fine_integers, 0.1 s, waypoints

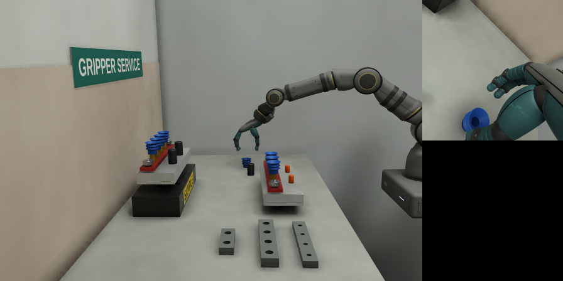R 664 -115 83, -1 0 -100, 98 -21 -1, 56, tips 12 5 104, 20 74 106, 5 74 105. Base. Camera 657 1385 413, 9 -98 -20, -100 -9 -3
66358,-11545,8276,-24403,-19695,87,5644,1234,483,10443,2007,7384,10570,507,7391,10542,0,0,0

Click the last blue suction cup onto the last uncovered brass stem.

66778,-13168,6915,-24154,-20009,-19,5691,1248,450,10443,2004,7403,10569,503,7409,10545,-62,43,0
